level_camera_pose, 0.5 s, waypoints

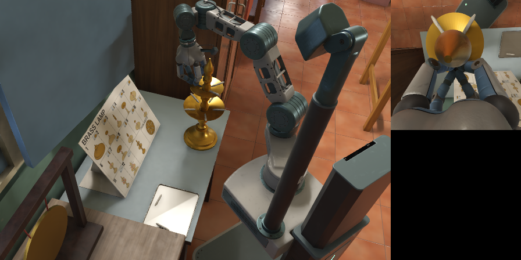R 58 900 1144, 19 98 -6, -87 14 -47, 8, tips 0 -17 158, 17 0 158, 0 10 155, -11 0 155. Base. Camera 1217, 5 72 69, 100 -7 0
R515725536519598494413514453008t500500500i500500500m500500500r500500500 B500500500

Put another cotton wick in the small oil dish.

R515725536519598494413514453012t500499500m500505500r495500500
